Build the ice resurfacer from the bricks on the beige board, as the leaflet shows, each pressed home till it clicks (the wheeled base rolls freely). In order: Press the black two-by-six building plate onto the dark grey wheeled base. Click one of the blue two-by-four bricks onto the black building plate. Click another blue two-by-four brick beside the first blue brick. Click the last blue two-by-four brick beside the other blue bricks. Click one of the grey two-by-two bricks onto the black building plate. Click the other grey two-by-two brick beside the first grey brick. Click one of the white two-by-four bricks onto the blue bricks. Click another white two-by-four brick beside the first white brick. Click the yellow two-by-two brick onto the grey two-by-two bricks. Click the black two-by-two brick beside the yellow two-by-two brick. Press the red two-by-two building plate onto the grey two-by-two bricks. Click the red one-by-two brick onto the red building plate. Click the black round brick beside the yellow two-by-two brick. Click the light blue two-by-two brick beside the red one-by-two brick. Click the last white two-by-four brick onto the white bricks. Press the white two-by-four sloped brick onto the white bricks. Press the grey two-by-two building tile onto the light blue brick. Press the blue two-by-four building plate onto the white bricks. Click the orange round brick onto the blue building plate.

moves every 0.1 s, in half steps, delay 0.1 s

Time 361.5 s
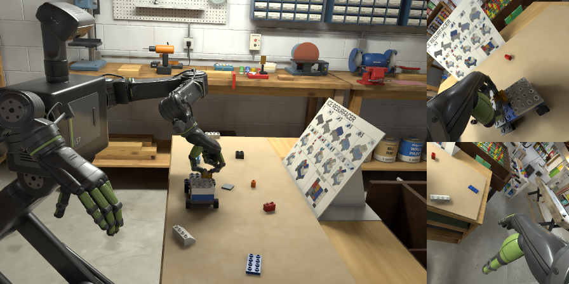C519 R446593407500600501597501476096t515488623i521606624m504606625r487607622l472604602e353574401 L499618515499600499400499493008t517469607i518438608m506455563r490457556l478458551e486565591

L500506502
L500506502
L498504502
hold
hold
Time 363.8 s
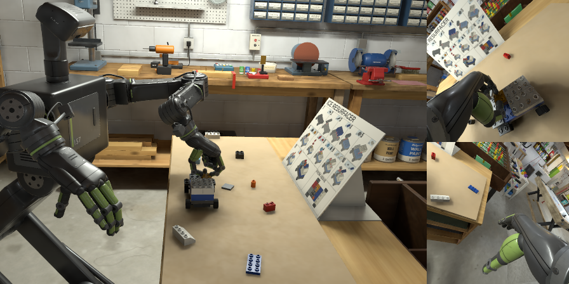C519 R446593407500600501597501475096t515488623i521606624m504606625r487607622l472604602e353574401 L499620515499600499400499493008t518469607i518438608m506455563r490457556l478458551e486567591

Lt500495498i500504498
L498494502t501500500i500501500
L498482502t500502500i500498500e498482498
L501472506t500505500i500495500
L510468527i500494499m500500501
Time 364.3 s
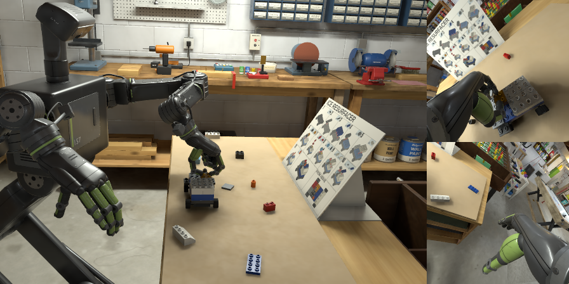C519 R446593407499600501597501475096t515488623i521606624m504606625r487607622l472604602e353574401 L499619515499600499400499493009t518470607i518438609m506455563r490457556l478458551e486566591

L519472554t499502500m500501505r500500503l500501501
L530480585500502500500i499499500m500500506r500502506l501502505
L536492606500504500500m500500506r500501504l501501504
L540500616t500500499m500500505r500502505l501502504e459510612
L540506616502502500500m500501504r500502504l500501505e450510610
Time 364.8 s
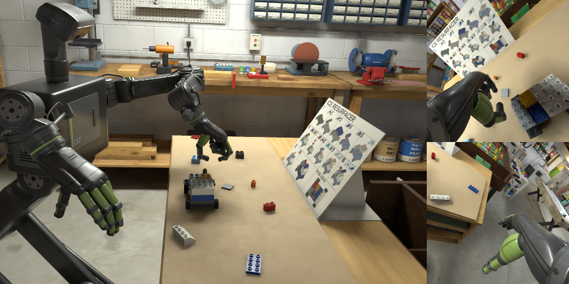C519 R446593407500600501597501476096t515488623i521606624m504606625r487607622l472604602e353574401 L505613531499600499400499495015t517474607i517433608m506455569r490458561l478460555e482564608

L539510614502504500500m500501504e443512600
L539512614500504500500m500500502r500500502
L542514615m500500501
L542518615500502498500
L542522615502504498500
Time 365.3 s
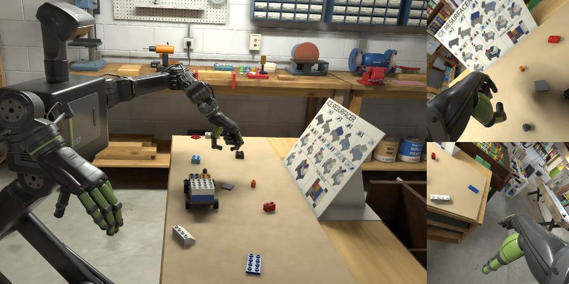C519 R446593407500600501597501475096t515488623i521606624m504606625r487607622l472604602e353574401 L517616562499600499400499497015t517474606i517433608m506456574r490460565l478461559e466569635

L539524614
L539526608500502500500
L536530600500502500500e454508530
L529530581500502498500e466504521
L522528560500502498500
